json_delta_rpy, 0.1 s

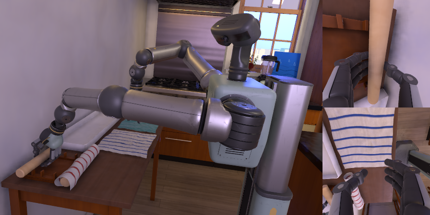R 472 -256 172, -1 1 -100, -100 -1 1, 40, tips 0 -30 145, 23 28 147, 0 28 146, -23 28 146. L 790 28 45, 47 -1 -88, 88 0 47, 29, tips 0 24 144, 23 -23 146, 0 -23 146, -23 -23 146. Base. Camera 210 829 545, 12 -96 -27, -99 -14 8

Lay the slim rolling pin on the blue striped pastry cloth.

{"left": {"position": {"x": -1.7, "y": -0.7, "z": 14.9}, "rotation": {"roll": 0.0, "pitch": 0.8, "yaw": 0.2}, "grip": 0.11}}
